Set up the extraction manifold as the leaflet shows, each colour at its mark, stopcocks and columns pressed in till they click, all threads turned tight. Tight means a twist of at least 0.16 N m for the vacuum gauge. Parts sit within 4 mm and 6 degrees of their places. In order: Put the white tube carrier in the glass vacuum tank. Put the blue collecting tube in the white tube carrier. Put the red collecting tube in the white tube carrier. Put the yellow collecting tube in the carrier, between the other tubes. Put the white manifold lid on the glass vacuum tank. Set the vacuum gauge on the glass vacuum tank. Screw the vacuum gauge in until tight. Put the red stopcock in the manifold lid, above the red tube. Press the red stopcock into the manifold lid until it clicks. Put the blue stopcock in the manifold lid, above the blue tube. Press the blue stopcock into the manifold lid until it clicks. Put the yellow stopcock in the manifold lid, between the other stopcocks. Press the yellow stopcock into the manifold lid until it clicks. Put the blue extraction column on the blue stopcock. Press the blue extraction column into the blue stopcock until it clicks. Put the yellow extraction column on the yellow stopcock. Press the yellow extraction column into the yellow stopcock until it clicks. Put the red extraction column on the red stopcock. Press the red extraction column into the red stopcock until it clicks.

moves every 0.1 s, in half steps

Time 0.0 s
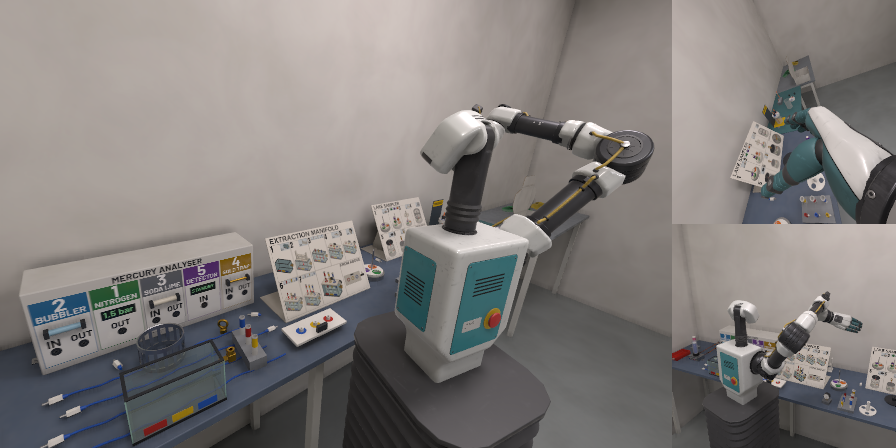C518 R611525534459547578589501546096t515488623i521606624m504606625r487607622l472604602e659509427

R496498501
R496492499
R498478498e507488503
R498458498e506468501
R498444498e504452501
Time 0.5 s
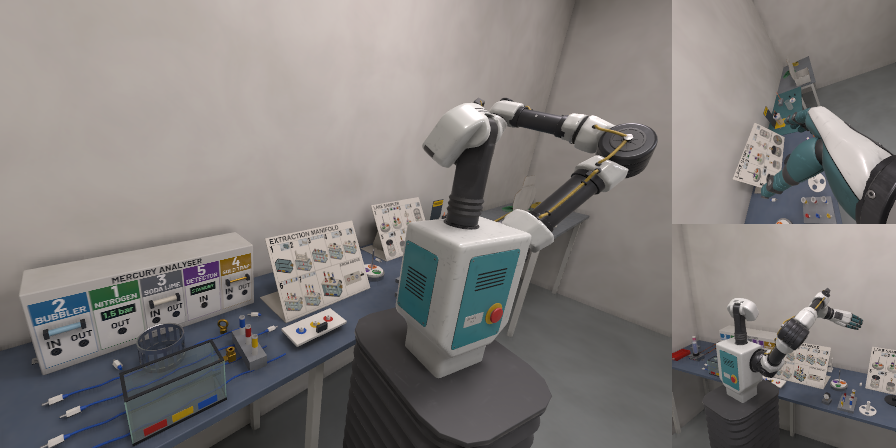C518 R611519534459547578589501546096t515488623i521606624m504606625r487607622l472604602e659505426

R496446499e502452502
R494452501e505456503
R494458503e507460505
R496460503e507462507
R496466503e509464509
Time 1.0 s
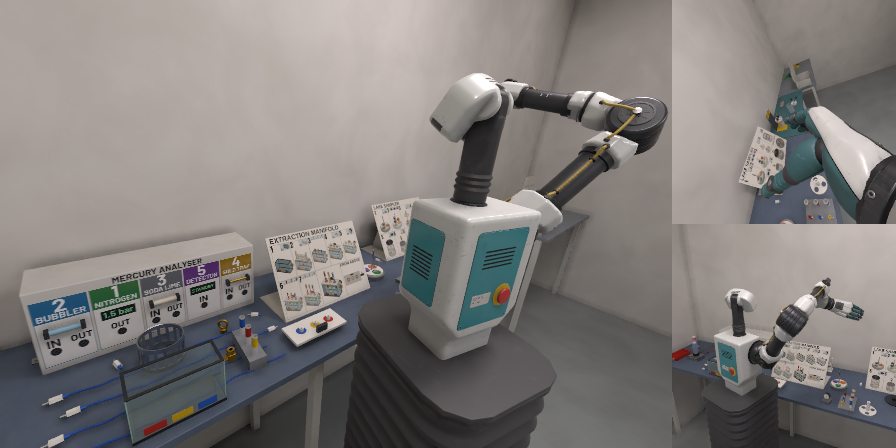C518 R611507534459547578589501545096t515488623i521606624m504606625r487607622l472604602e658492426

R496480503e512480510
R494494501
hold
hold
hold
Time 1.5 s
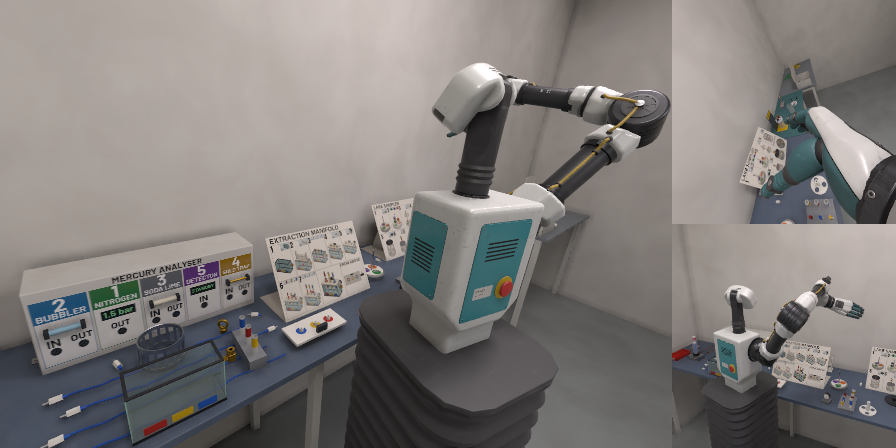C518 R611507534459547578589501546096t515488623i521606624m504606625r487607622l472604602e659489426

hold
hold
R494498501500498502500
R488502500499496504500
R480504499497494509500
R469506499494492515500
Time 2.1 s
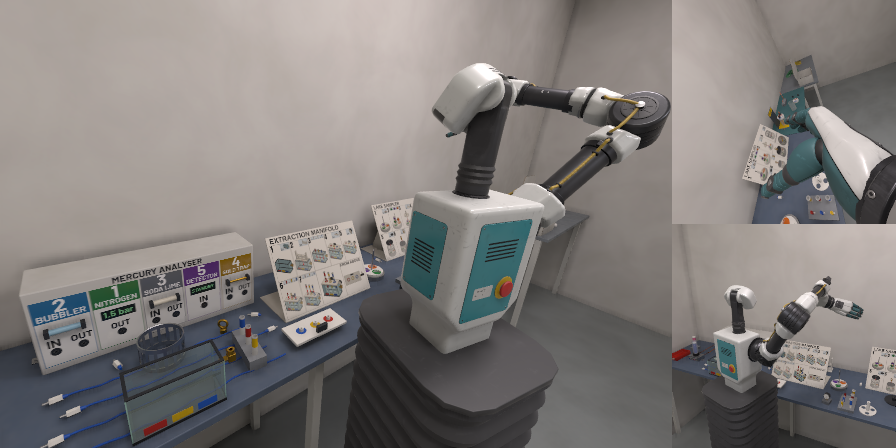C518 R609507534456546577588505548096t515488623i521606624m504606625r487607622l472604602e659489427

R461508498493488521500
R455510497494484525500
R450508494493482532500
R444506491492480536500
R435500488491478542500
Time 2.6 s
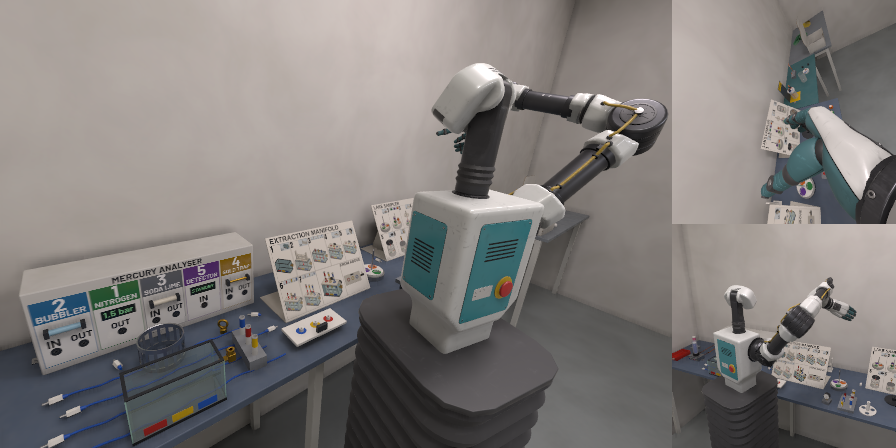C518 R597510532435537567576529558096t515488623i521606624m504606625r487607622l472604602e663493430

R431494485489476546500
R428486481488476553500
R430474479487474557500
R436462478485474561500
R442450477484476567500
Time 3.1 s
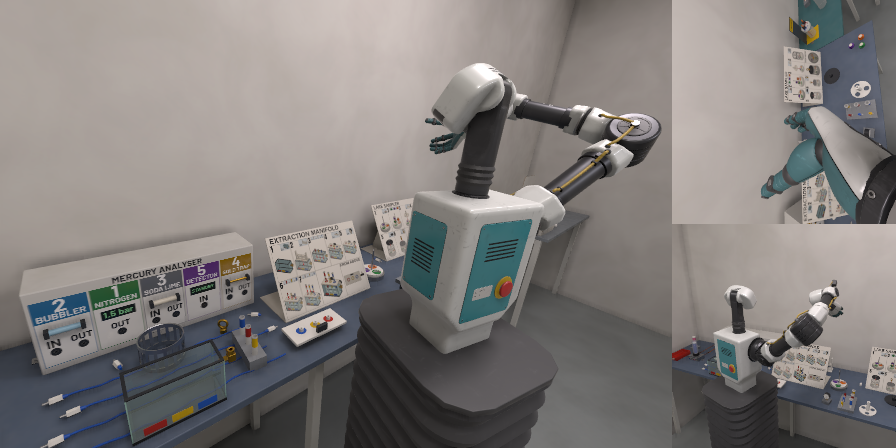C518 R579504526412506547540564566096t515488623i521606624m504606625r487607622l472604602e668501436

R452438477483478574500
R462426480482478578500
R479416485480480580500
R499412494477484585500
R517408503473486587500
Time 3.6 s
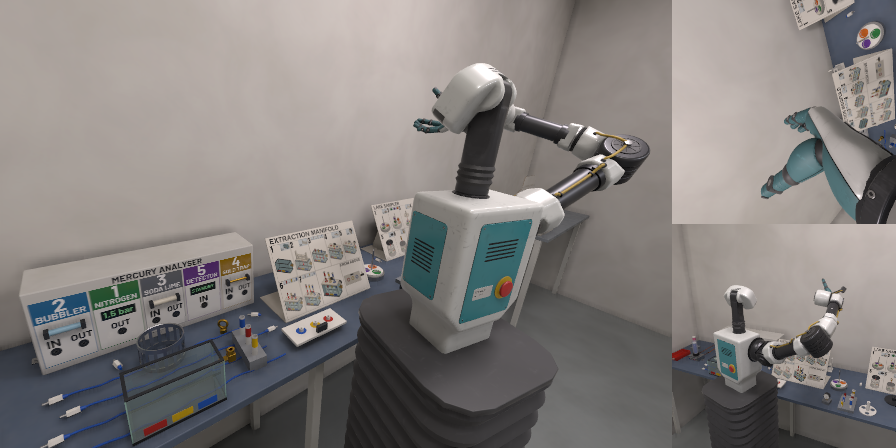C518 R573484522420452536476581554096t515488623i521606624m504606625r487607622l472604602e673513445

R537410514472488590500
R555416530468492590500
R572432543464494591500
R584450555460494589500
R592472568454496590500
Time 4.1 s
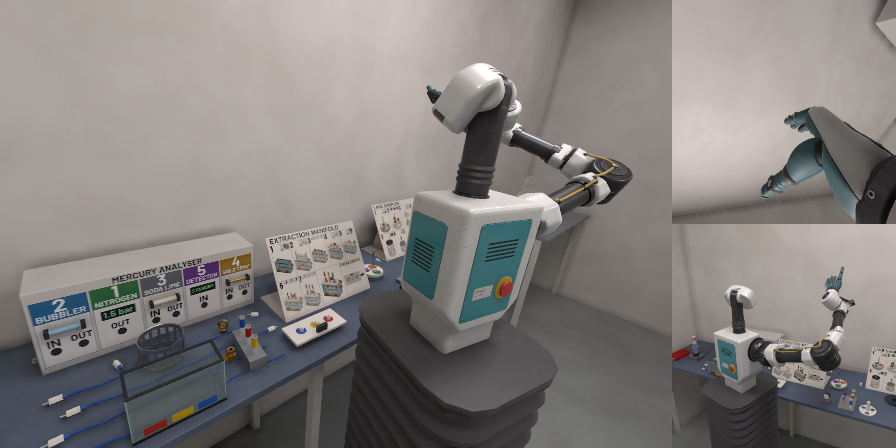C518 R591464530472420553418549529096t515488623i521606624m504606625r487607622l472604602e676528454

R596496580449498587500
R591524587445498584500e494570537
R581552588442498580500e492574540
R569576590439500575500e488566536
R559600590436502569500e485564533
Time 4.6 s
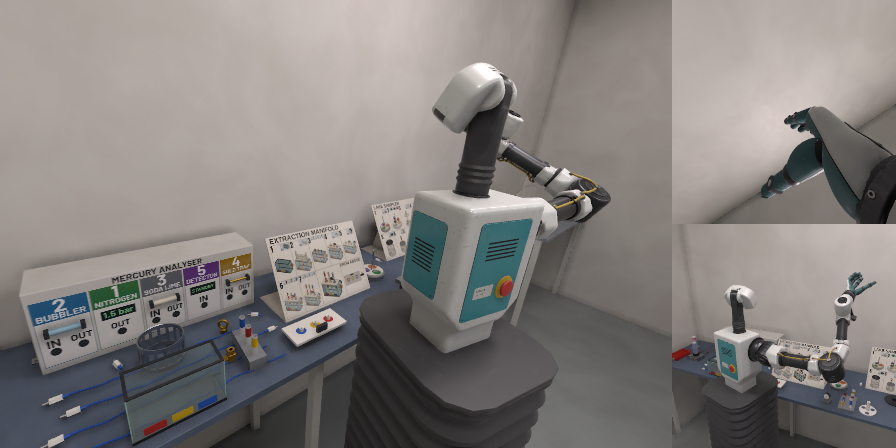C518 R617474554521455587402489518096t515488623i521606624m504606625r487607622l472604602e674544462

R547614582433502563500e486558527
R540624573432502557500e484552527
R532630562431504550500e485546523
R524632547432504541500e483538521
R518630534431504535500e483534519
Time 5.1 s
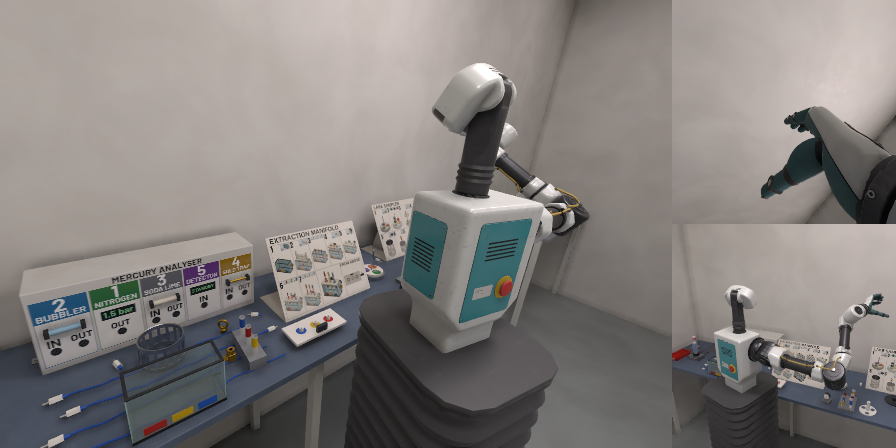C518 R628511572529526592417460538096t515488623i521606624m504606625r487607622l472604602e670557469

R509628521434502529500e484530517
R503622508437498524500e486520514
R497616494438494518500e488520512
R495610485441490511500
R494602477444486507500
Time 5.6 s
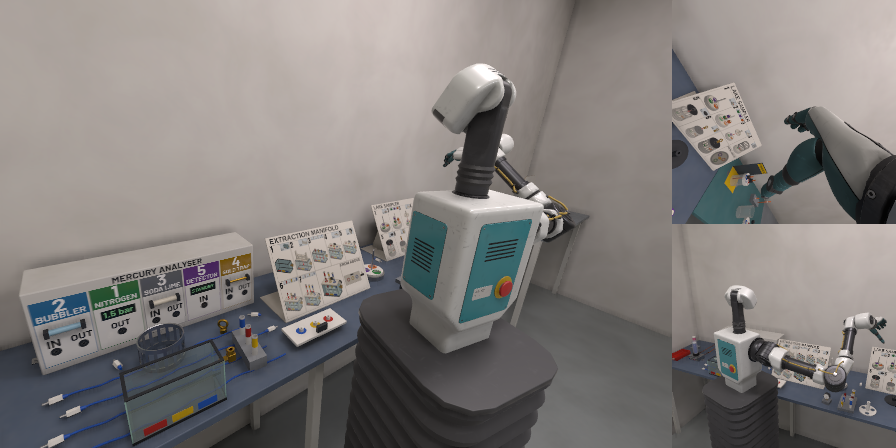C518 R629545573517576563422471556096t515488623i521606624m504606625r487607622l472604602e666563473

R496594472450482502500
R497584470457478497500
R499574470463474496500
R503566469467472495500
R503556469473472496500
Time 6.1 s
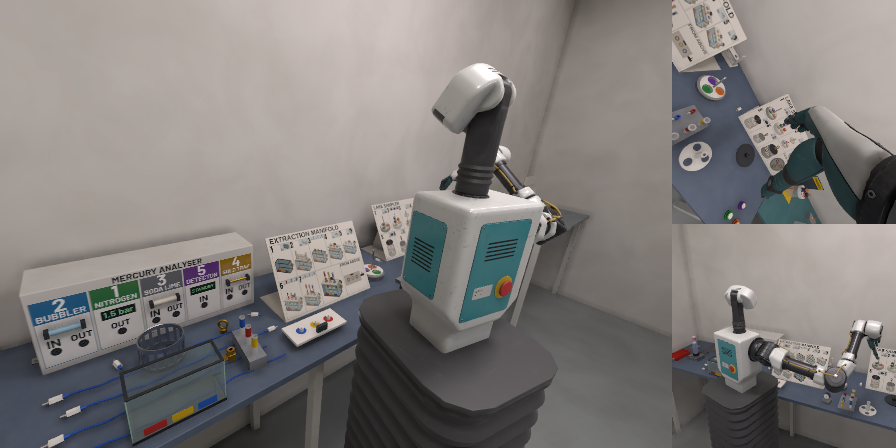C518 R629568565509594533411492546096t515488623i521606624m504606625r487607622l472604602e663567475

R503546471477474496500
R504536473481476497500
R500528478486480500500
R501522482490484500500
R501514484492488499500
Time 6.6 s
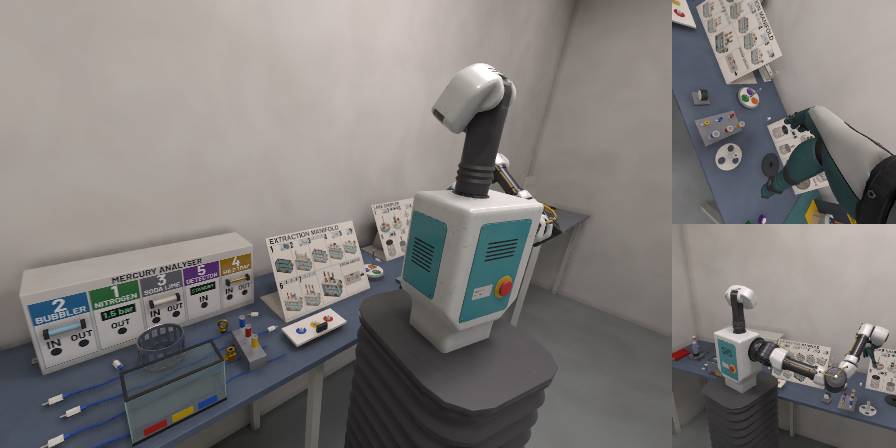C518 R630579558505598518403500526096t515488623i521606624m504606625r487607622l472604602e661569477

R500506488494492501500
R499502494498496500500
hold
hold
R497496496
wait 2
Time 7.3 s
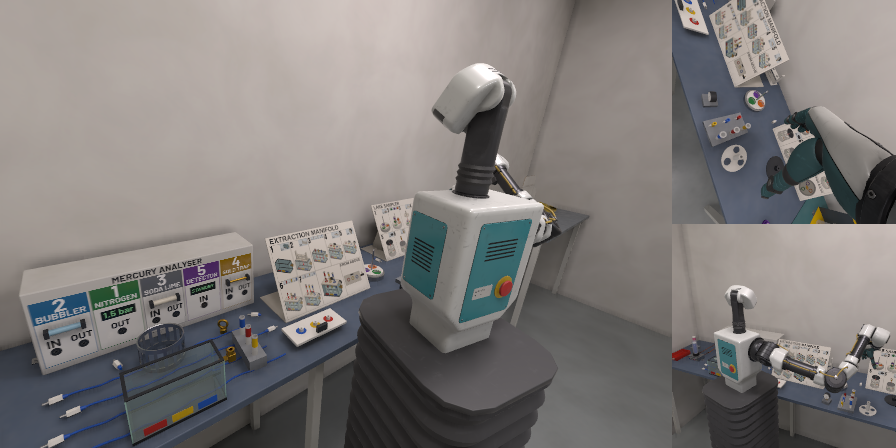C518 R630580557504598517403500524096t515488623i521606624m504606625r487607622l472604602e661569477

hold
Ri501500500m501500500r500484501l500495502
Ri502500500r500456492l502471507
Ri502500500m502500500r502439465l506443491
Rr503455448l507443463
Rl504470455
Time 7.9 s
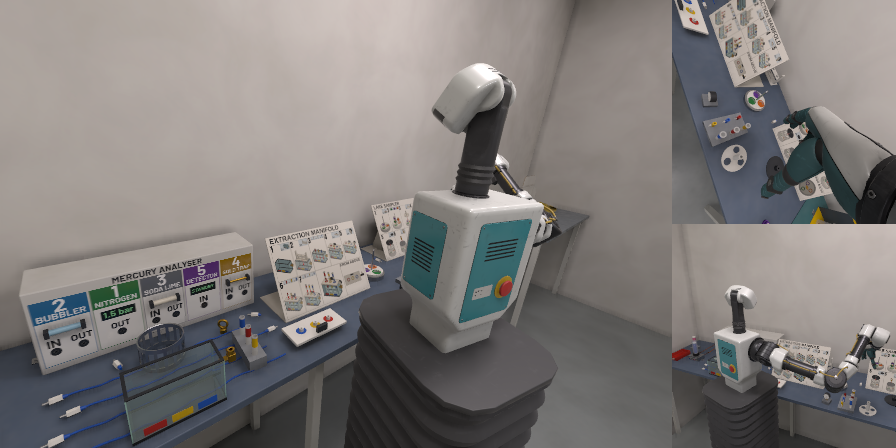C518 R630580557504598517403500524096t515488623i523606624m506606625r489542587l478545592e661569477

Rl500494469
Rl500500490
Rr500500496l501500496
B500499504
B500496512
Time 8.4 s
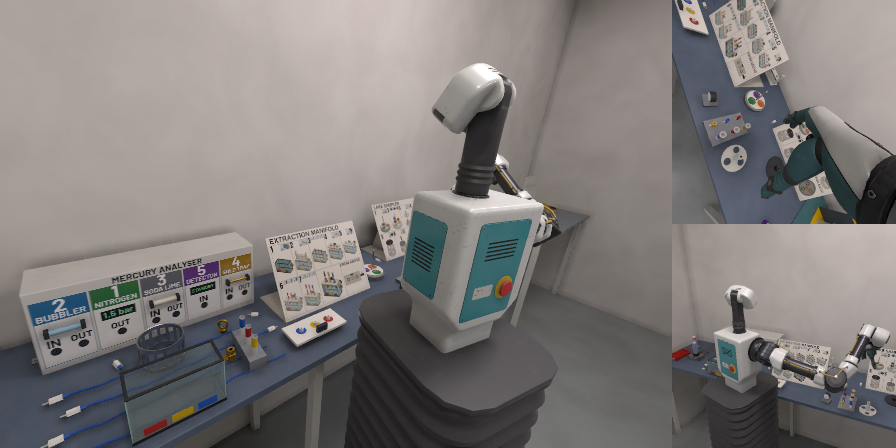C518 R629580557504598517403500523096t515488623i523606624m506606625r490540567l479539560e661569477

B499491523
B499487533
B499484542
B500481551
B500478559
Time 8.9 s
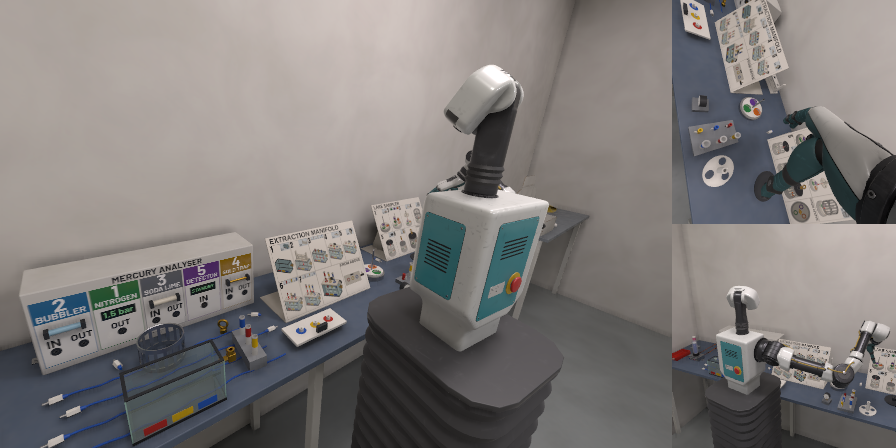C518 R612580569501598517400500508096t515488623i523606624m506606625r490540567l479539560e654569497

B500476566
B500473572
B500472575
B500471578
B500470580
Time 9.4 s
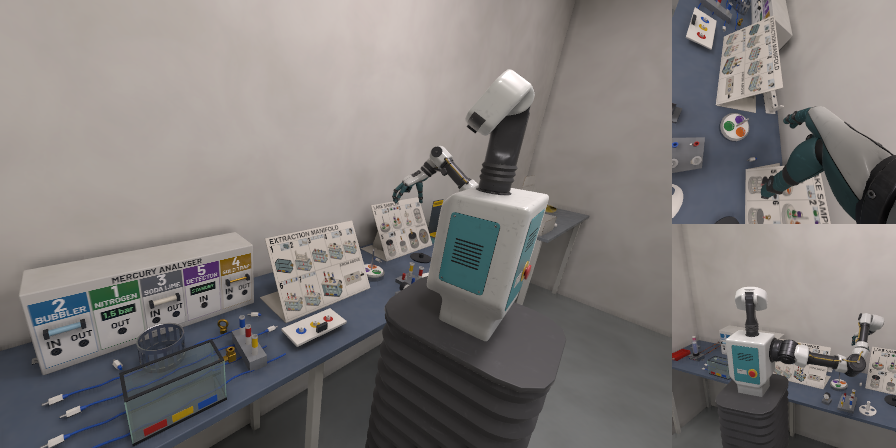C518 R580580582497598517401500484096t515488623i523606624m506606625r490540567l479539560e640569521

B500469582
B500471580
B500472577
B500473574
B500474569
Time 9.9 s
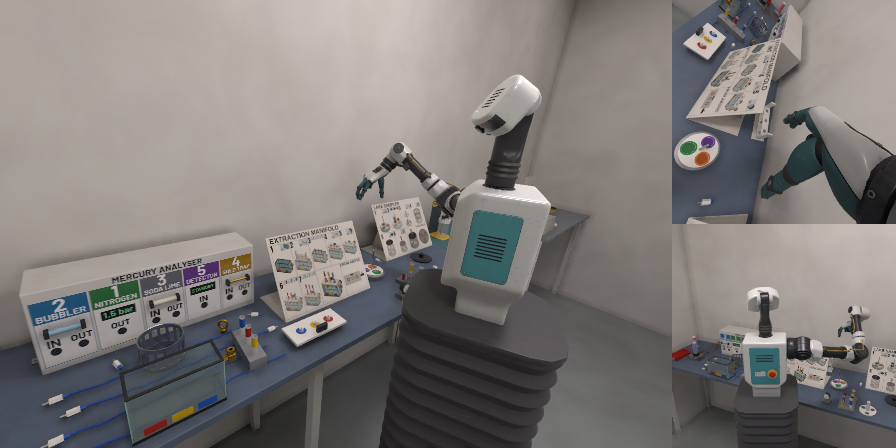C518 R539580587492598516410500455096t515488623i523606624m506606625r490540567l479539560e614569546

B499477562
B499480555
B499482548
B500486538
B500490528
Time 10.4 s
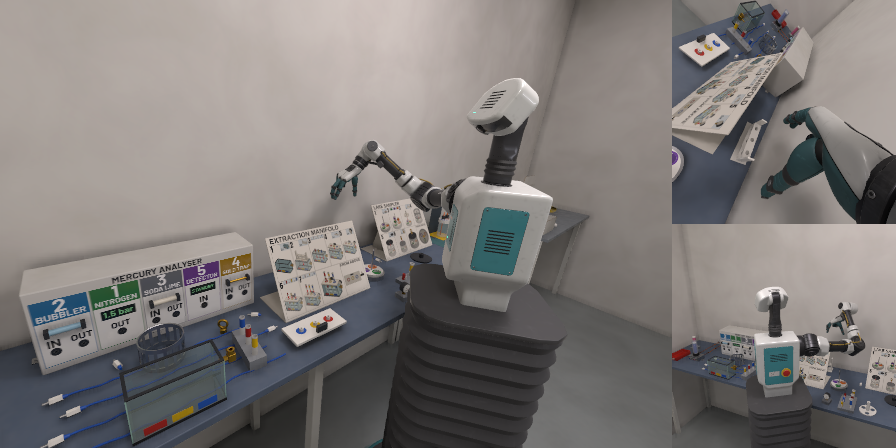C518 R512580584489598514421500439096t515488623i523606624m506606625r490540567l479539560e594569558

B500493518
B499497508
hold
hold
hold
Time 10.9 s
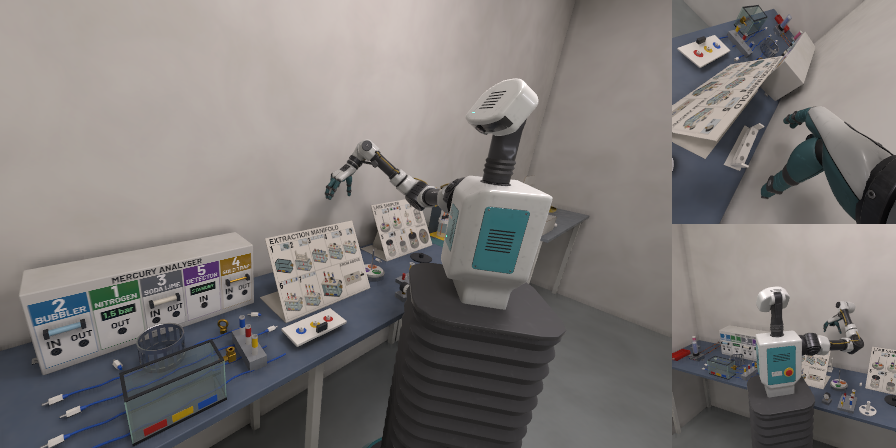C518 R507580582489598514423500436096t515488623i523606624m506606625r490540567l479539560e590569559

hold
hold
hold
hold
hold
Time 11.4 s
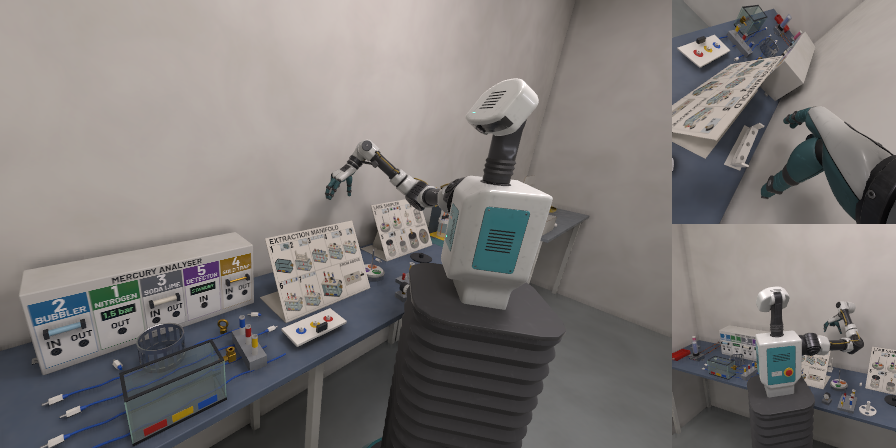C518 R507580583489598513423500436096t515488623i523606624m506606625r490540567l479539560e590569559

R494526499502496500500t500504501i500494501m500495500
R486560504502490502500t500512501i500485501m500488500
R480590503502488502500t500512501i501486501m500488500
R482598503504486501500t500513500i501489500m500488500
R484606501504486501500t500512500i500489500m500488500
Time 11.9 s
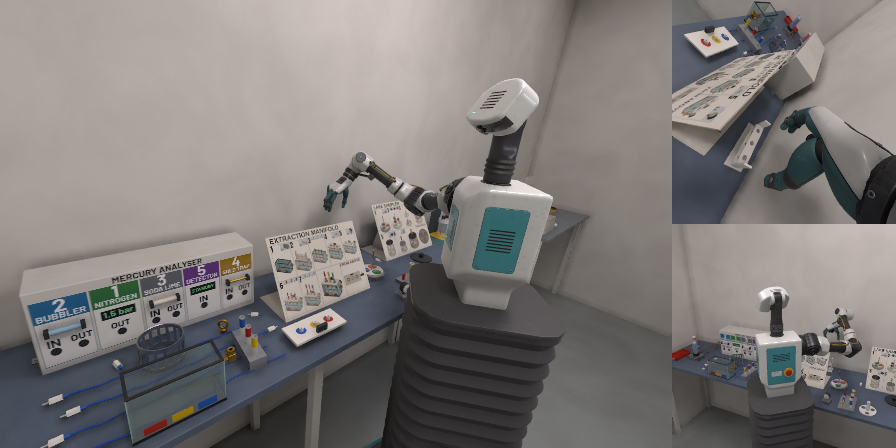C518 R504597584487598514428501430074t515502624i524589626m506593625r490540567l479539560e589576557

R488602498506486501500t500513500i500489500m500488500
R495602485506484501500t500513500i500489500m500488500
R501596480506486499500t500511500i500488500m500488500
R489576510507496507500t500510500i500487500m500488500
R473554547511508517500t500509500i500494500m500488500
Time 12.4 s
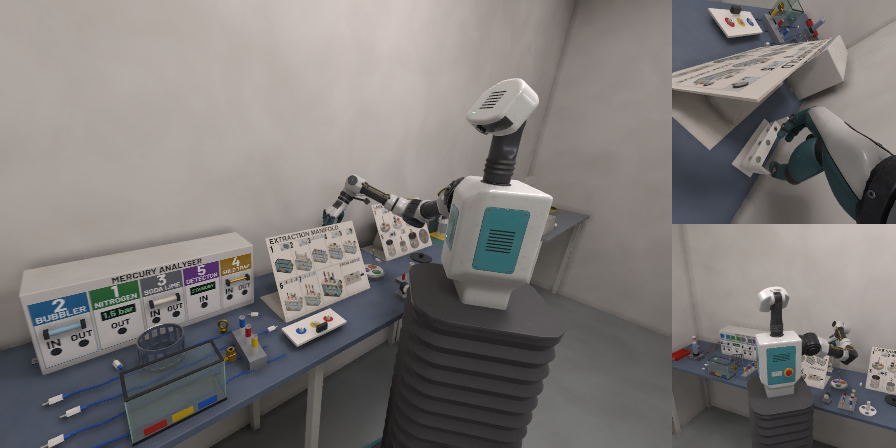C518 R501623583484597518436503423036t515520624i524570626m506573625r490540567l479539560e587587552

R469546558509514519500t500509500i500494500m500495500
R477546544506512515500t500503500m500495500
R489542522t500504500
R497532507t500508498i499495498m500494498r500500498l500500499
R502516498t500501500i500499500m500499500r500500499
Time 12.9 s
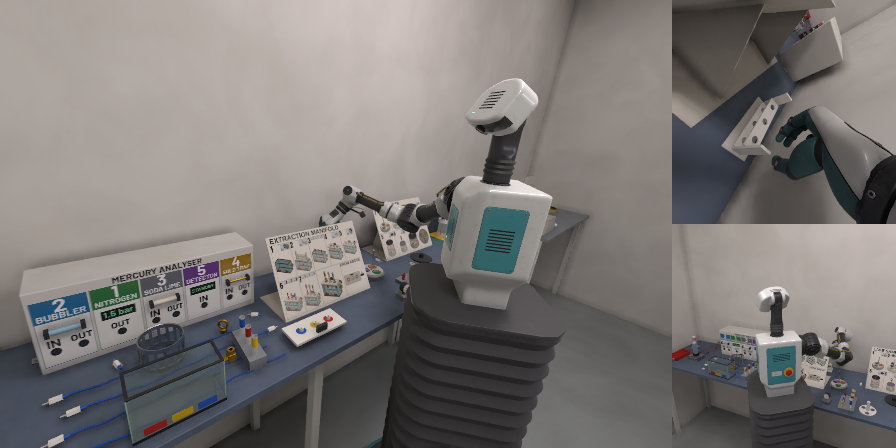C518 R496635594476594523431500428018t515530624i524563625m506563625r490540566l479539560e582591549

Rt500499500i500501500m500501500
hold
hold
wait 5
R501494496
R503492493
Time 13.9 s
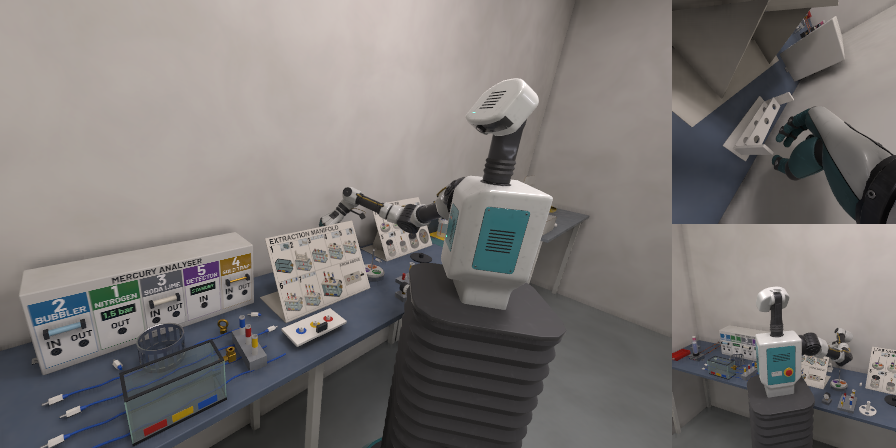C518 R496635594475594524431500428020t515529624i524564625m506564625r490540566l479539559e582591549

hold
hold
R502496498
hold
R502500498
R500518498500502500500
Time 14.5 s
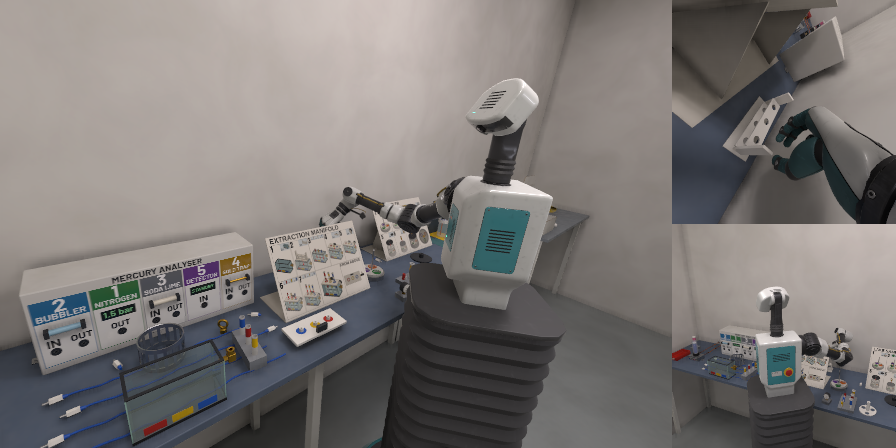C518 R496635593475594524431500428020t515529624i524564625m506564625r490540566l479539559e582591549

R500538498t500505500i500495500m500496500
R500542498
R500532498i500495500m500495500
R500516498t500504500i500495500m500495500
Rt500504500i500495500m500495500
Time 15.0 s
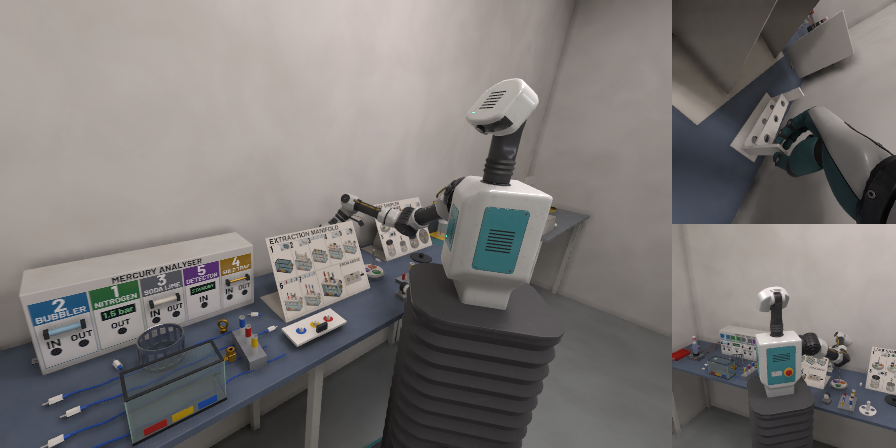C518 R495644594476594524430500429009t515534624i524558626m506558625r490540566l479539559e579594546

R504496497t500504500i500495500m500495500
R503496495t500504500i500494500m500495500
Rt500501500i500499500m500499500
Rt502523490i497489494m499491494r500501499l500500499
Rt506543474i494479488m498481487r500500497l500500498
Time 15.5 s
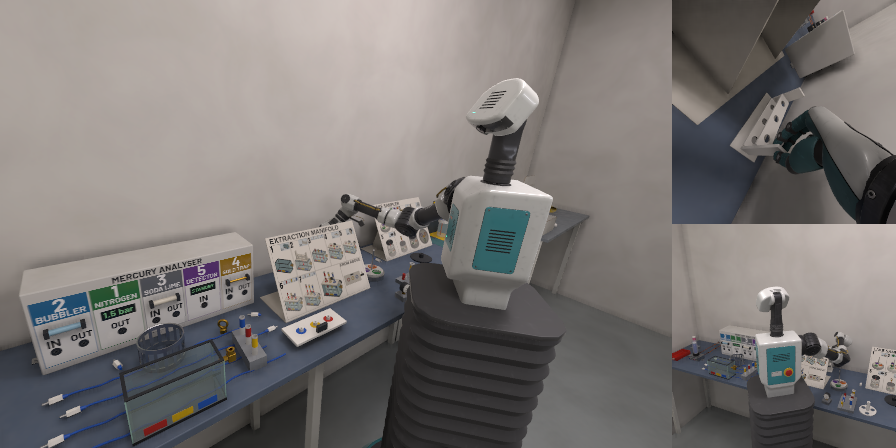C518 R496644594476594524430500429002t515537624i524554626m506554625r490540565l479539559e580594546

Rt510552459i493471482m498474481l501500497
Rr500500497
R504492497495500507500t509550461i492470483m497473482r500500497l501501498
R504486499486500514500i493470482r500500497l500500498
R507478503481500519500r500500497l500500498
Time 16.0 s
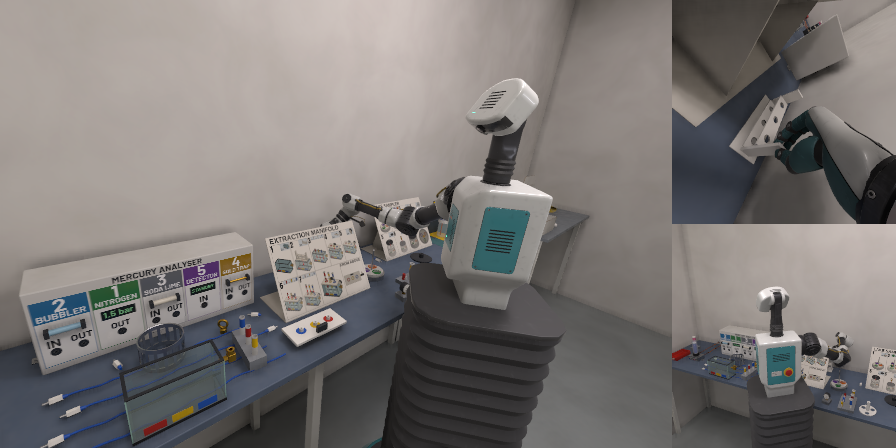C518 R496644594471594519430493429000t515540623i524554626m506554625r490540561l479540555e581593548

R504470501479500522500
R506458499484500517500m497472480r500501497l500501498
R504438497
R503438495498500502500t510548463i492469481m497470478l500501498
Rr499501499l500501499
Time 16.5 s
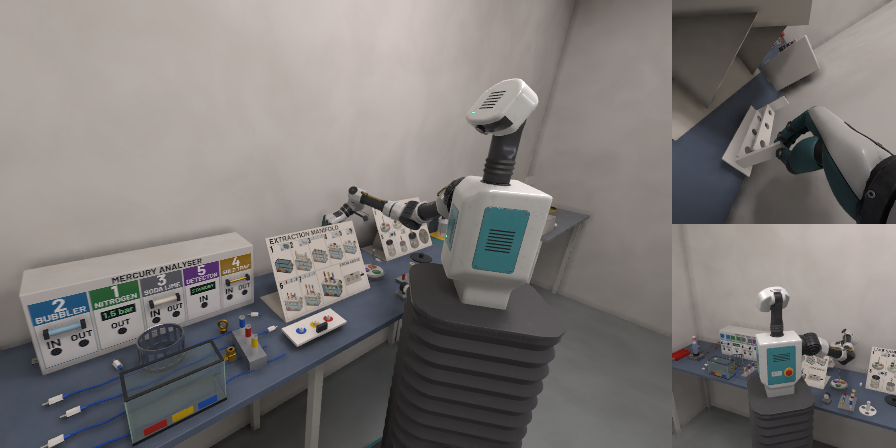C518 R496633594461592509432478430000t514541622i524554626m507556626r491541557l479540552e585588552

R501488496
hold
Rm497470477r500502499l500501499
hold
hold
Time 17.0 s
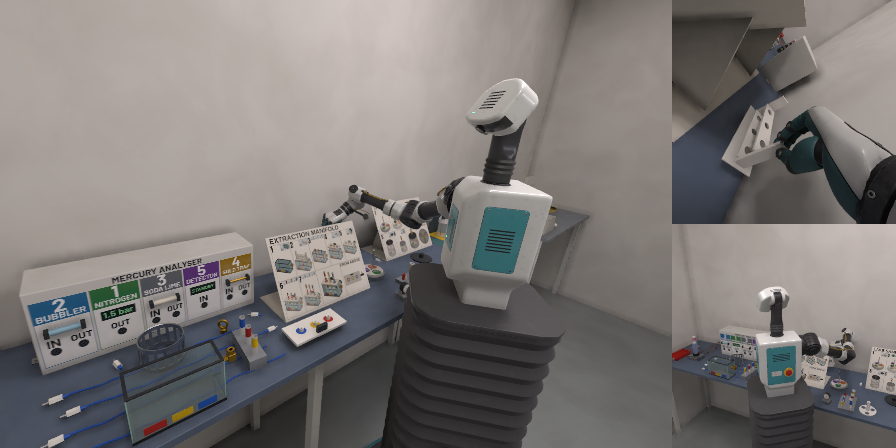C518 R496632594461592509432478430000t514541623i524554626m506556626r490543556l478542551e585587552

hold
R499470484501500496500
R495448470504500489500
R486442454509502480500t511547464m497469477
R481448442514506475500
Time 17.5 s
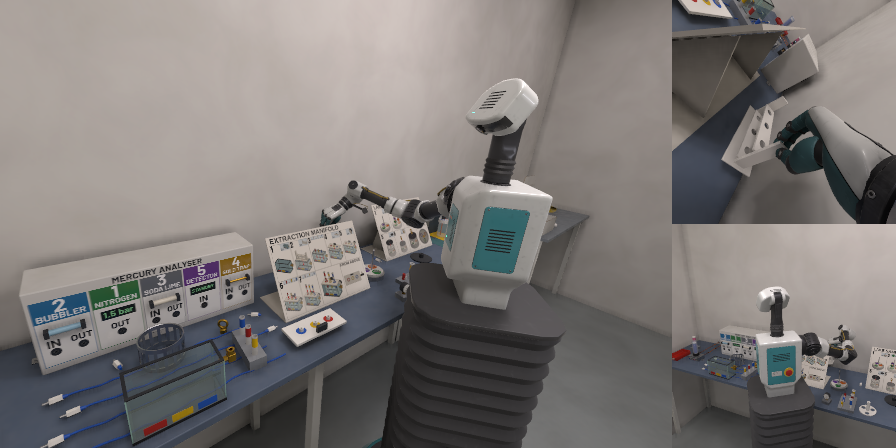C518 R495625589468594512430486430000t515541623i524554626m506556626r490543556l478542551e587587552

R474430453512510484500
R476408477507514495500
R482394499499510506500
R489396506493506509500
R491392495489504508500
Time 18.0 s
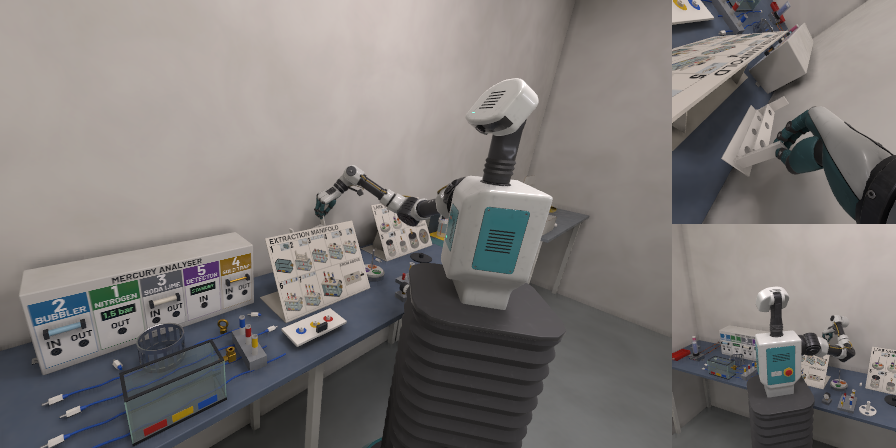C518 R489603585474595518424491436000t515541623i524554626m506555626r490543556l478542551e582584553

R493394479488504504500
R493396467490502500500m497469476
R492396463490502500500
R493394467490502500500
R494394473490504502500
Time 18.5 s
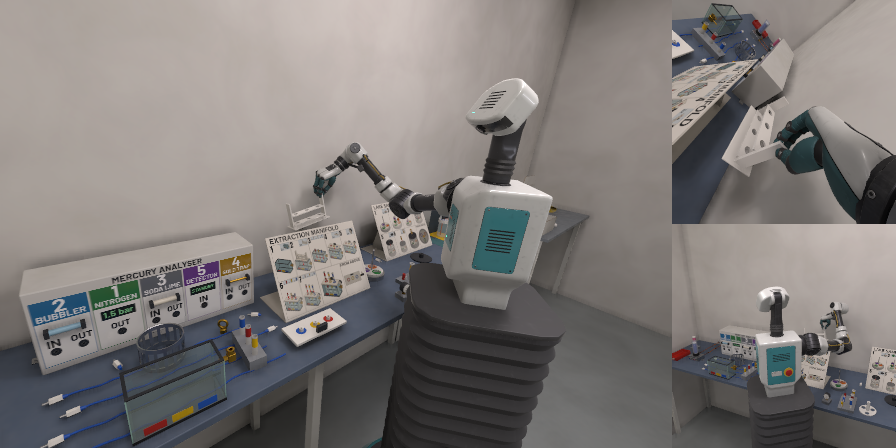C518 R487576578473596510422485439000t515541623i524554626m506555626r490543556l478542551e572576553

R496406476490504502500
R498418476490504502500
R499436480
R499452484496502501500
R500474490
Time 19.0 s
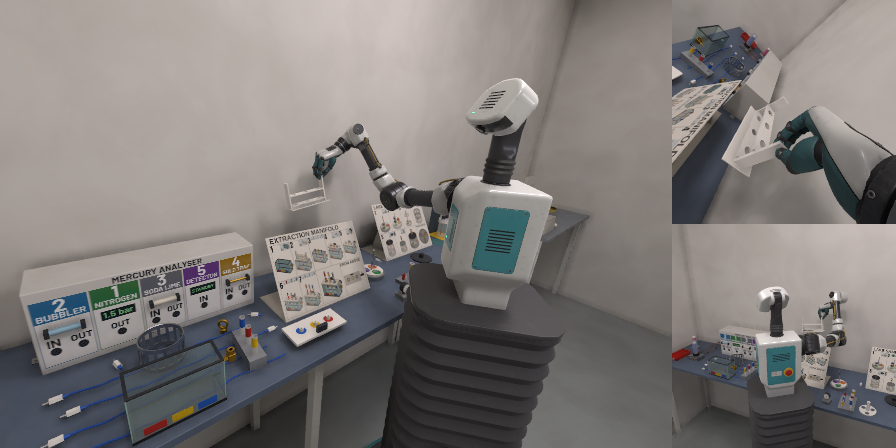C518 R486558573473596505421480443000t515541623i524554626m506555626r490543556l478542551e562569550

R503490493498500500500t511547465m497468475
R504496497
hold
hold
B500502500
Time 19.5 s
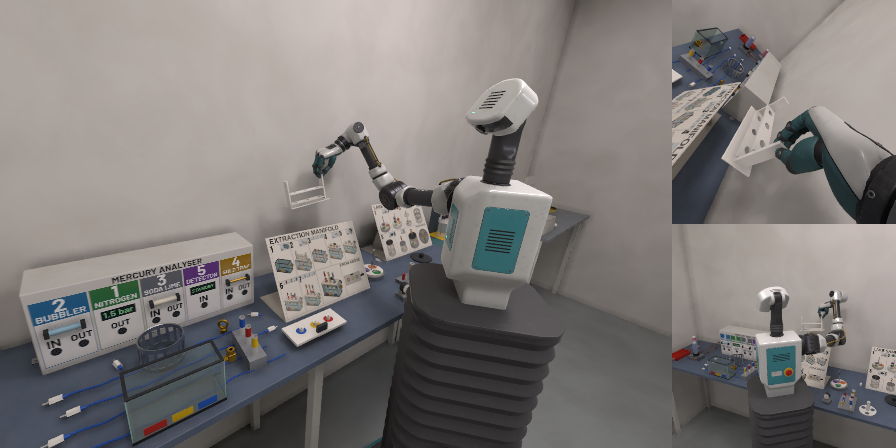C518 R486557573473596504420480443000t515541623i524554626m506555626r490543556l478542551e562568550

B501507501
B503515503
B504523504
B505530506
B506537507
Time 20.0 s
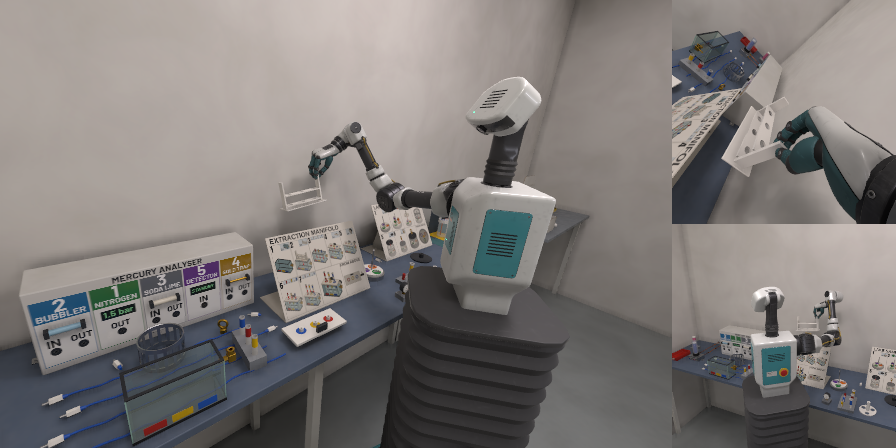C518 R481557563473596504421480442000t515541623i524554626m506555626r490543556l478542551e557569541

B507544508
B508551509
B509555510
Rt511546466i491468480m497468474 B510560511
B510563511
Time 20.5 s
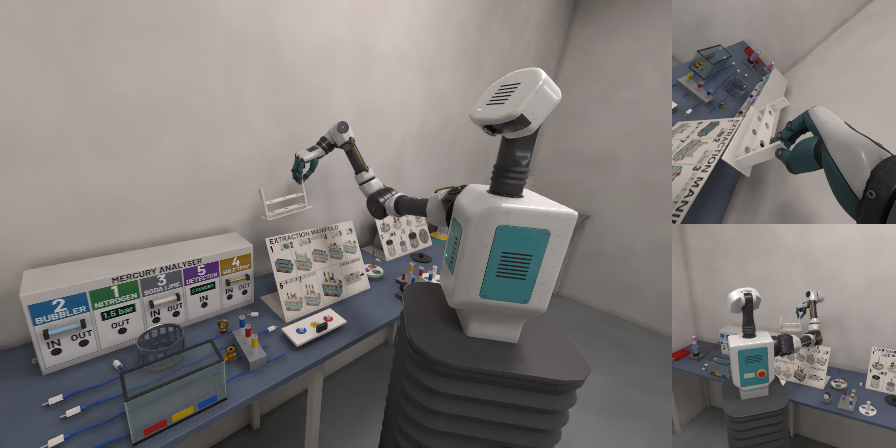C518 R467557532473596503423480439000t515541623i524554626m506555626r490543556l478542551e544569513

B511568512
B511569513
B511571513
B511572513
B511571513
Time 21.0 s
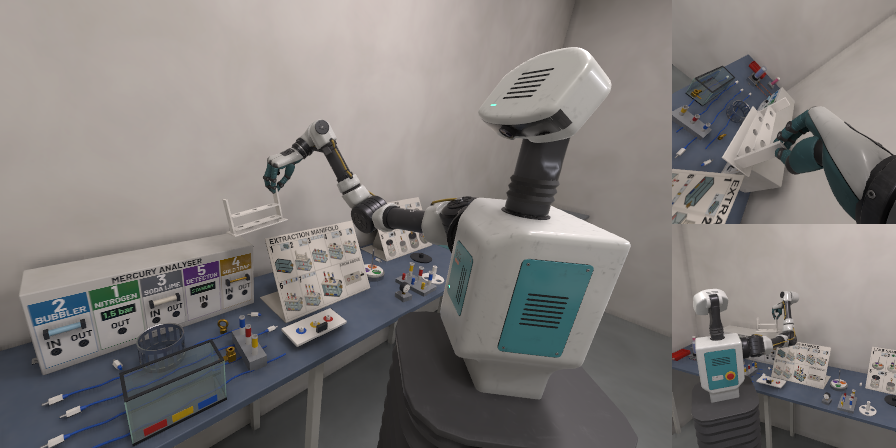C518 R451557490473596501426480436000t515541623i524554626m506555626r490543556l478542551e529568475

B511570513
B511568512
B510564512
B510561512
B509557511
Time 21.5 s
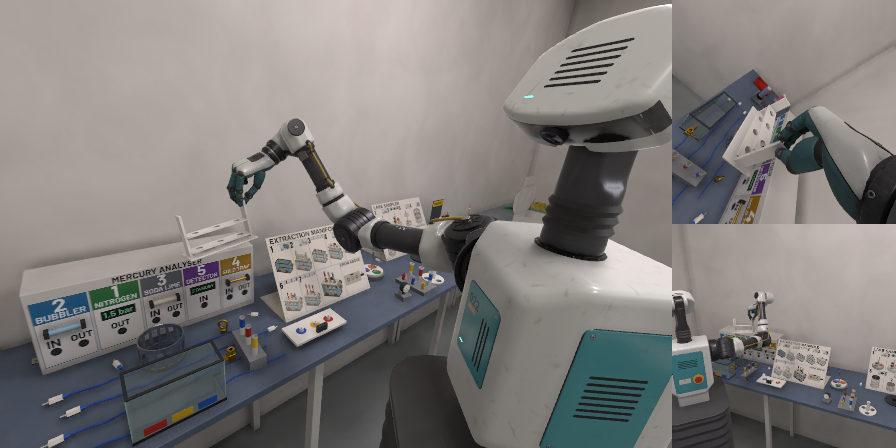C518 R437557449473596500429480432000t515541623i524554626m506555626r490543556l478542551e515568438

B508550509
B507545508
B506539507
B505531506
Rt510546467m497468473 B504524504
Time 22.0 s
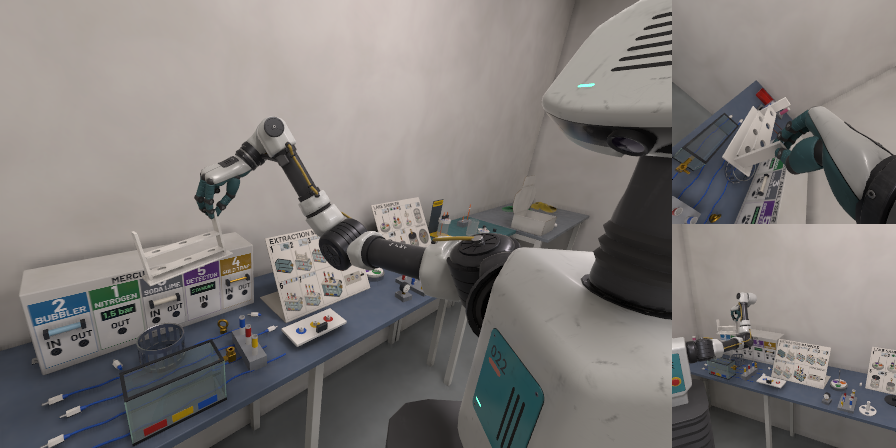C518 R429557422473596499431480430000t515541623i524554626m506555626r490543556l478542551e508568414

B503517503
B502509501
hold
hold
hold
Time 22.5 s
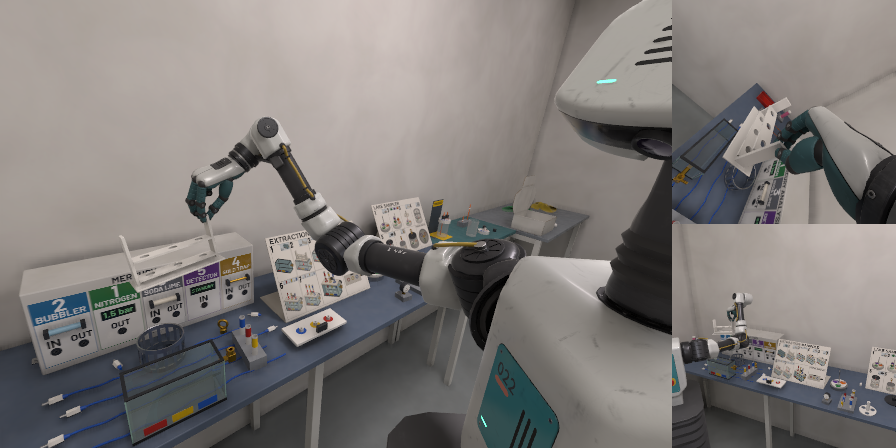C518 R427557418473596499432480430000t515541623i524554626m506555625r490543556l478542551e506568409

hold
hold
hold
hold
hold
